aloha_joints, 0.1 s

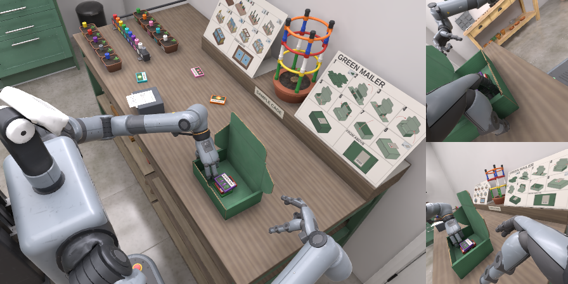R joints 27 55 -9 87 114 -76 -1, 577 -236 943, -36 71 -61, 86 50 8, 94, tips 17 -8 123, 29 102 125, 6 102 124, -13 40 67. L joints 29 39 -28 109 75 -85 -42, 508 102 820, -1 5 -100, 0 100 5, 55, tips 17 -11 124, 27 -83 124, 6 -82 124, -13 -40 67. Torso joints 589. Base. Camera 144 -531 1819, 35 56 -75, 86 -51 2
[0.499, 0.676, -0.495, 1.903, 1.301, -1.480, -0.726, 0.58, 0.017, -0.011, 0.124, 0.027, -0.083, 0.124, 0.006, -0.082, 0.124, -0.013, -0.040, 0.067, 0.480, 0.953, -0.152, 1.522, 1.993, -1.318, -0.014, 0.97, 0.017, -0.008, 0.123, 0.029, 0.102, 0.125, 0.006, 0.102, 0.124, -0.013, 0.040, 0.067, 0.589, 0.000, 0.000, 0.000]

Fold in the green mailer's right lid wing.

[0.501, 0.675, -0.505, 1.892, 1.291, -1.479, -0.725, 0.58, 0.017, -0.011, 0.124, 0.027, -0.083, 0.124, 0.006, -0.083, 0.124, -0.013, -0.040, 0.067, 0.487, 0.907, -0.146, 1.461, 1.998, -1.248, 0.056, 0.97, 0.017, -0.008, 0.124, 0.028, 0.102, 0.125, 0.006, 0.102, 0.124, -0.013, 0.040, 0.066, 0.589, 0.000, 0.000, 0.000]
